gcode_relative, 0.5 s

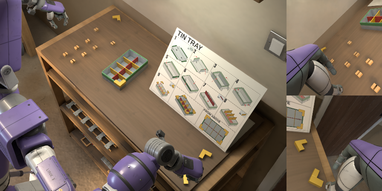R 408 -588 93, 0 -1 -100, 70 -71 0, 19, tips 15 23 124, 15 71 125, 6 43 74, -10 40 66. L 496 292 147, 0 -1 -100, -95 31 -1, 15, tips 15 -26 124, 15 -68 126, 7 -44 74, -10 -41 66. Base. Camera -17 -835 1184, 40 44 -80, 73 -68 -1

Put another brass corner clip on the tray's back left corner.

T1 G91 G1 X3.0 Y6.4 Z-60.5 A0.0 B0.0 C3.5 S10.8
T1 M100 (thumb) -0.1 6.2 0.0
T1 M100 (index) 0.2 -4.2 0.0
T2 G91 G1 X0.0 Y0.0 Z0.0 A0.0 B0.0 C0.0 S15.3
